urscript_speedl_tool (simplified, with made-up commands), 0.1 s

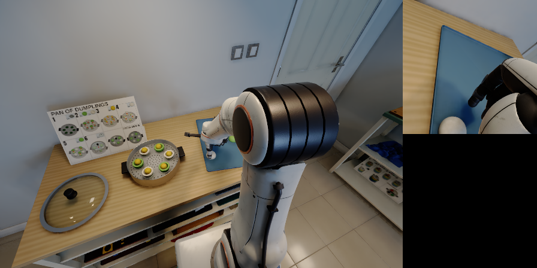R 59 684 584, 0 100 1, 26 -1 97, 47, tips 21 19 177, 21 114 178, 9 62 105, -14 57 94, -30 56 85. Base. Camera 748, 0 70 72, 100 0 0

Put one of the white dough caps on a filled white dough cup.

speedl(in_tool([0.002, 0.003, 0.006, 0.00, 0.00, 0.00]), a=5)
rq_move(165)
set_thumb([0.000, 0.000, 0.000])
set_index([0.000, 0.000, 0.000])
set_middle([0.000, 0.000, 0.000])
set_ring([0.000, 0.000, 0.000])
set_little([0.000, 0.000, 0.000])
set_base([0.000, 0.000, 0.00])
